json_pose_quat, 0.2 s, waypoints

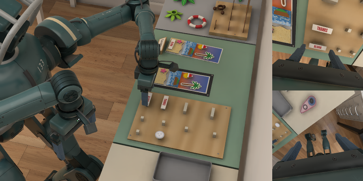R 407 -87 259, 0 0 -100, 0 -100 0, 110. L 353 309 50, -1 -1 -100, 38 -93 0, 75. Base. Camera 972 -547 1234, -41 53 -74, 80 60 -2
{"right": {"position": [0.407, -0.087, 0.259], "rotation": [0.000, 1.000, 0.000, 0.000], "gripper": 0.110}, "left": {"position": [0.353, 0.309, 0.050], "rotation": [0.003, 0.981, 0.192, -0.003], "gripper": 0.075}, "base": [0.000, 0.000, 0.000]}

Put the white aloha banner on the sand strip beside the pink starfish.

{"left": {"position": [0.353, 0.310, 0.049], "rotation": [0.002, 0.981, 0.192, -0.003]}}
